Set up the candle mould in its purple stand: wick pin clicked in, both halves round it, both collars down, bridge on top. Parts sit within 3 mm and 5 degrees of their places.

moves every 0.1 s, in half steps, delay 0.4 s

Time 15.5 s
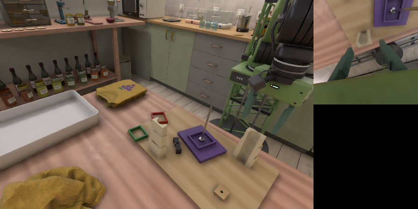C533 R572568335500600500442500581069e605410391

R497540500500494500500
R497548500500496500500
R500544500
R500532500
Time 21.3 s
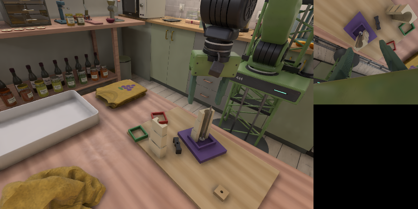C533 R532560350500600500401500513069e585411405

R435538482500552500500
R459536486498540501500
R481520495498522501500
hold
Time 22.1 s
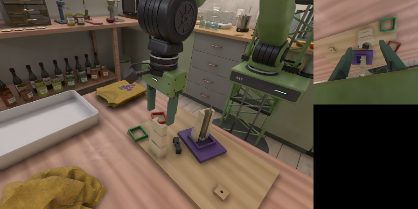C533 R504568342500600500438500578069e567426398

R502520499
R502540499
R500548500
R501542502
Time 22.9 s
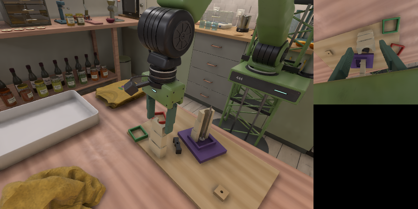C533 R504578342500600500437500578069e563430394

R500502500500500500460
R500500500500500500490
R500500500500500500490
R500500500500500500490
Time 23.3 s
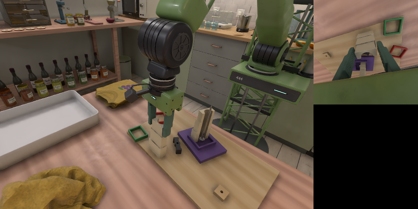C533 R504581342500600500437500578047e562432393

hold
hold
R504482499500484500500
R514462499500466500500
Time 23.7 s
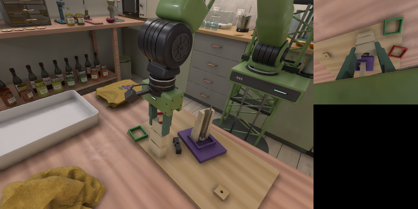C533 R504581342500600500437500578046e562432393

R539450498500450500500
R564452494500440500500
R579460492500434500500
R585470492500434500500
R589486497500434500500
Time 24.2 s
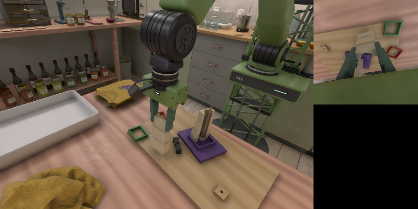C533 R508574341500600500421500561046e567427395

R591494503500434500500
R586506517500434500500
R575516528502436499500
R550522532502446499500
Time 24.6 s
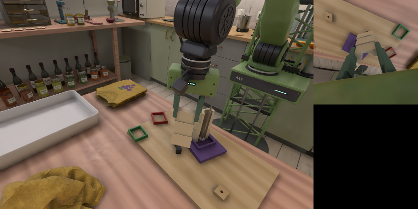C533 R530568340500600500400500508046e580418396

R526522530500460500500
R510512520500478500500
hold
hold
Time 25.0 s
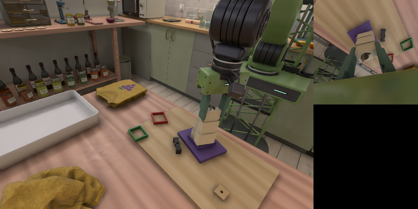C533 R543571345500600500405500467046e587414397

hold
hold
hold
R498500501
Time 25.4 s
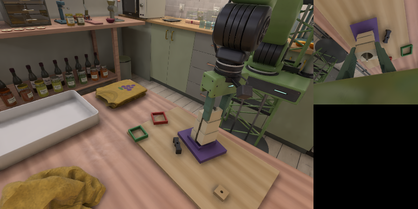C533 R544572348500600500409500458046e587414397

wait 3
R498504504
R496508508
R496512505
R500512503
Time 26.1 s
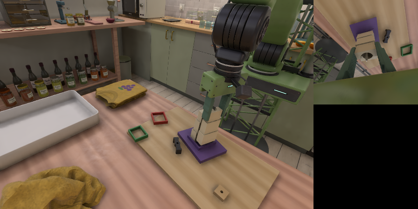C533 R544572348500600500409500458046e587414397

R500512500
R498512501
R498514501
R500510500
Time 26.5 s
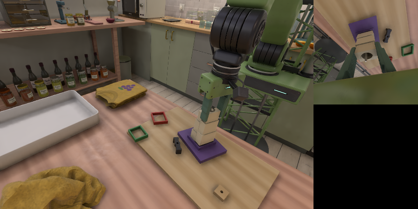C533 R544575349500600500409500458046e586415397

R500504500
hold
hold
R500504500500500500519
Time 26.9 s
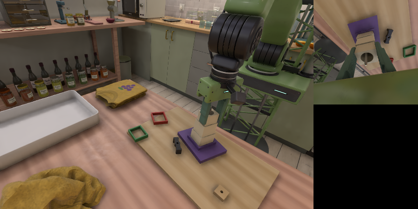C533 R543577349500600500409500458046e584416395

hold
hold
R502498499
hold
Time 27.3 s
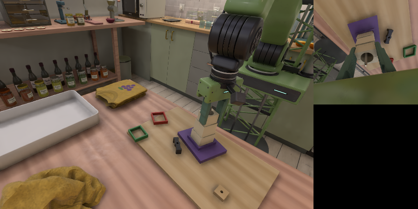C533 R543578349500600500409500459053e584417395

hold
hold
hold
R498476501504502502514
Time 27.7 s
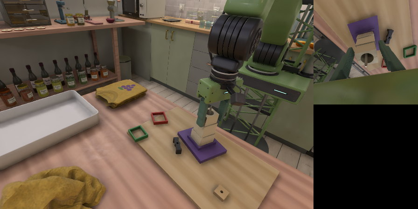C533 R543578349500600500409500458065e584417395

R495452506508504504500
R483444521511506504500
R464458538515510506500
R443482557516510508500
R431506568518510507500
R425534570518510507500
